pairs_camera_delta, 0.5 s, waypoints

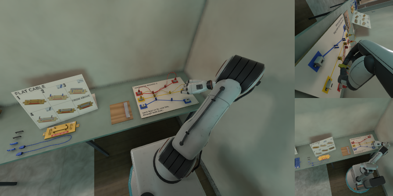R 326 -63 926, -19 -3 98, -97 15 -18, 1, tips 25 51 154, 26 82 156, 9 64 89, -14 61 79, -32 60 72. Base. Camera 1580, 0 -62 -78

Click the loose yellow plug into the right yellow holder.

position x=+17 y=-47 z=+27 rotation rx=+21.3 ry=+7.7 rz=-7.3 grip=-1 thumb thumb_x=+4 thumb_y=+25 thumb_z=-13 index index_x=+5 index_y=-24 index_z=-14 middle middle_x=+0 middle_y=+0 middle_z=+0 ring ring_x=+0 ring_y=+1 ring_z=-1 little little_x=+1 little_y=+0 little_z=+0 | base forward=+0 left=+0 turn_left=+0.0
